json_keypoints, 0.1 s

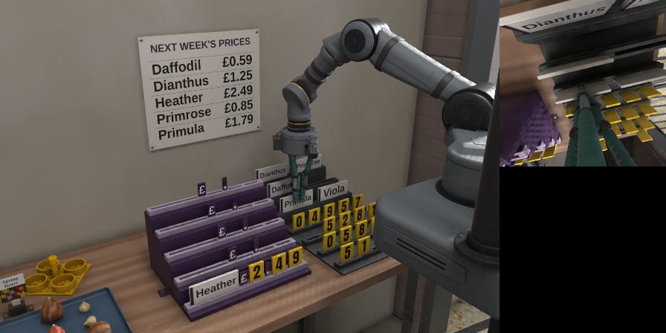R 595 -1 78, 0 0 -100, 50 -86 0, 11. Base. Camera -351 717 623, 80 -48 -36, -52 -86 -2
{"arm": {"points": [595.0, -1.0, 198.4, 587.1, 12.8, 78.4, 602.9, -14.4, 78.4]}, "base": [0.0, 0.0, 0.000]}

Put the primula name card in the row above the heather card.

{"arm": {"points": [594.7, -0.7, 228.2, 589.8, 8.1, 108.2, 599.9, -9.1, 108.2]}, "base": [0.0, -0.1, 0.000]}
